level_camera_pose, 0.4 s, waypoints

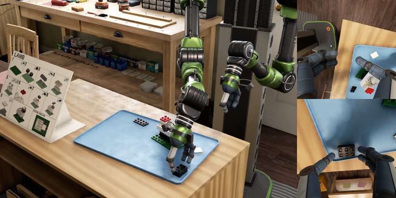R 105 782 1110, 0 100 0, 65 0 76, 56, tips 0 -37 145, 12 36 146, -12 36 146. L 309 694 1343, 0 100 0, -55 0 -83, 39, tips 0 29 130, 12 -27 131, -12 -27 131. Base. Camera 827, 0 43 90, 100 1 0
R526695527500600500565500576056t500500500i500500500m500500500 L577674586500600500445500417039t500500500i500500500m500500500 B500500500

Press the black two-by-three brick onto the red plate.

R526700527500600500565500576043t500510499i500492500m500491500
